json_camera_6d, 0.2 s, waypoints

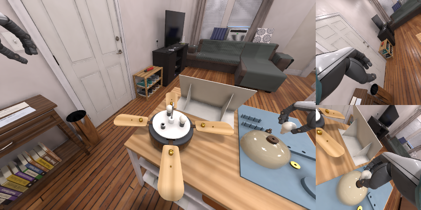R 490 77 392, 1 77 64, 2 -64 77, 28, tips 15 25 124, 21 68 126, 4 69 125. L -388 -149 309, -1 51 86, 5 86 -51, 26, tips 15 -26 124, 21 -68 125, 5 -68 125. Base. Head 0 39. Camera 545, 0 -78 -63
{"right": {"position": [0.490, 0.077, 0.392], "rotation": [-1.000, -0.005, 0.017, 0.016, -0.636, 0.772], "gripper": 0.028, "thumb": [0.015, 0.025, 0.124], "index": [0.021, 0.068, 0.126], "middle": [0.004, 0.069, 0.125]}, "left": {"position": [-0.388, -0.149, 0.309], "rotation": [0.999, -0.036, 0.035, 0.049, 0.857, -0.513], "gripper": 0.026, "thumb": [0.015, -0.026, 0.124], "index": [0.021, -0.068, 0.125], "middle": [0.005, -0.068, 0.125]}, "base": [0.000, 0.000, 0.000], "head": [0.000, 0.681]}

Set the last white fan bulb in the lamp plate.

{"right": {"position": [0.431, 0.079, 0.391], "rotation": [-0.984, 0.110, -0.142, -0.179, -0.619, 0.765], "gripper": 0.014, "thumb": [0.016, 0.037, 0.121], "index": [0.021, 0.059, 0.124], "middle": [0.004, 0.064, 0.123]}, "left": {"position": [-0.388, -0.149, 0.309], "rotation": [0.999, -0.036, 0.035, 0.049, 0.857, -0.513], "gripper": 0.026, "thumb": [0.015, -0.026, 0.124], "index": [0.021, -0.068, 0.125], "middle": [0.005, -0.067, 0.125]}, "base": [0.000, 0.000, 0.000], "head": [-0.001, 0.682]}
